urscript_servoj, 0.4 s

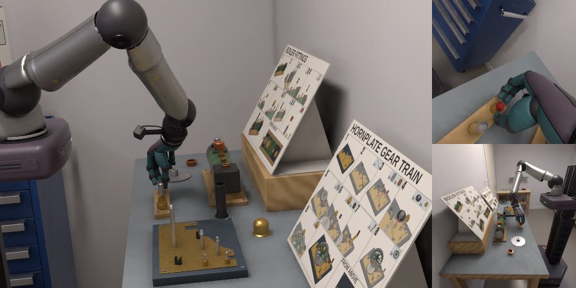R joints 33 65 52 113 -22 35 -94, 366 157 50, 0 0 -100, -45 89 1, 26, tips 15 26 124, 24 67 125, 6 67 125, -10 40 66, -22 39 59. Torso joints 814. Base. Camera 416 -1392 584, 6 96 -27, 99 -8 -6
servoj([0.5766, 1.1404, 0.9054, 1.9742, -0.3785, 0.6044, -1.6417])
rq_move(187)
set_thumb([0.015, 0.026, 0.124])
set_index([0.024, 0.067, 0.125])
set_middle([0.006, 0.067, 0.125])
set_ring([-0.010, 0.040, 0.066])
set_little([-0.022, 0.039, 0.059])
set_torso([0.814])
set_base([0.000, 0.000, 0.0000])

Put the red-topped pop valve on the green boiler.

servoj([0.5791, 1.1410, 0.9031, 1.9748, -0.3804, 0.6026, -1.6439])
rq_move(186)
set_index([0.024, 0.068, 0.125])
set_little([-0.021, 0.039, 0.059])
set_base([0.000, 0.000, -0.0001])
